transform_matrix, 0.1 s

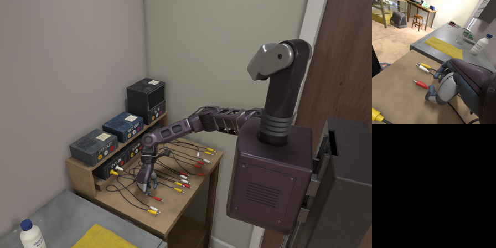R 443 -145 835, -34 4 -94, 12 99 0, 10, tips 15 24 91, 15 56 91, 5 36 62, -9 33 56, -18 32 50. Base. Camera 56 538 1619, 30 -80 -51, -93 -37 3
matrix: -0.933 0.122 -0.340 0.443 0.114 0.993 0.042 -0.145 0.342 0.000 -0.940 0.835; gripper: 0.010; thumb: 0.015 0.024 0.091; index: 0.015 0.056 0.091; middle: 0.005 0.036 0.062; ring: -0.009 0.033 0.056; little: -0.018 0.032 0.050
base: 0.000 0.000 0.000

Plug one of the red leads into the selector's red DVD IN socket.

matrix: -0.932 0.122 -0.340 0.438 0.114 0.993 0.042 -0.145 0.343 0.000 -0.939 0.827; thumb: 0.015 0.023 0.091
